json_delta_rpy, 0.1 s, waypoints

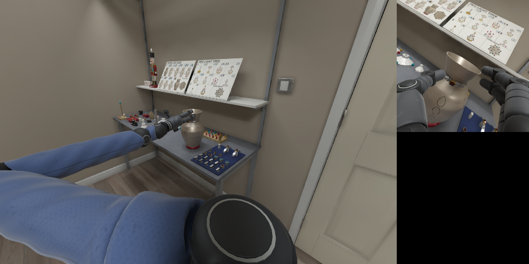R 446 -954 1007, -16 -99 2, -88 15 46, 78, tips 0 -50 174, 15 50 176, -15 50 176. Base. Head -72 22. Camera 84 -93 1288, 28 -88 -38, -95 -31 0

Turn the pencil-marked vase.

{"arm": {"position": {"x": 3.7, "y": -16.5, "z": 27.2}, "rotation": {"roll": 10.4, "pitch": 0.5, "yaw": 3.0}, "grip": 0.88, "thumb": {"thumb_x": 0.0, "thumb_y": -33.8, "thumb_z": 1.9}, "index": {"index_x": 0.0, "index_y": 26.4, "index_z": 1.6}, "middle": {"middle_x": 0.0, "middle_y": 26.4, "middle_z": 1.6}}, "base": {"forward": -0.2, "left": -0.1, "turn_left": 0.0}, "head": {"pan": 1.0, "tilt": 0.3}}
